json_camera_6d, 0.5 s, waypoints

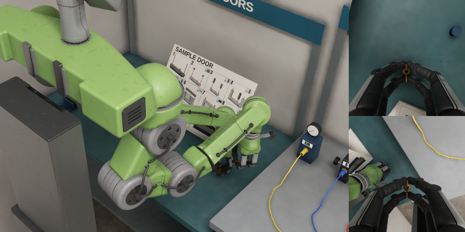R 222 148 1615, -6 65 76, 26 74 -62, 0, tips 19 -6 146, 18 7 147, -18 6 145, -18 -7 145. L 170 200 1856, -1 77 64, -97 -15 17, 0, tips 18 6 146, 18 -8 146, -18 -8 146, -18 6 146. Base. Camera 2121, 1 -77 -64
{"right": {"position": [0.222, 0.148, 1.615], "rotation": [0.964, -0.161, 0.211, 0.259, 0.745, -0.615], "gripper": 0.000, "thumb": [0.019, -0.006, 0.146], "index": [0.018, 0.007, 0.147], "middle": [-0.018, 0.006, 0.145], "ring": [-0.018, -0.007, 0.145]}, "left": {"position": [0.170, 0.200, 1.856], "rotation": [-0.229, 0.624, -0.747, -0.973, -0.153, 0.171], "gripper": 0.000, "thumb": [0.018, 0.006, 0.146], "index": [0.018, -0.008, 0.146], "middle": [-0.018, -0.008, 0.146], "ring": [-0.018, 0.006, 0.146]}, "base": [0.000, 0.000, 0.000]}

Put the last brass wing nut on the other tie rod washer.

{"right": {"position": [0.206, 0.131, 1.621], "rotation": [0.949, -0.204, 0.240, 0.311, 0.732, -0.606], "gripper": 0.000, "thumb": [0.018, 0.027, 0.124], "index": [0.018, -0.039, 0.108], "middle": [-0.018, -0.035, 0.112], "ring": [-0.018, 0.032, 0.117]}, "left": {"position": [0.151, 0.146, 1.855], "rotation": [-0.049, 0.641, -0.766, -0.999, -0.039, 0.031], "gripper": 0.000, "thumb": [0.018, -0.026, 0.124], "index": [0.018, 0.036, 0.112], "middle": [-0.018, 0.034, 0.113], "ring": [-0.018, -0.036, 0.112]}, "base": [0.000, 0.000, 0.000]}
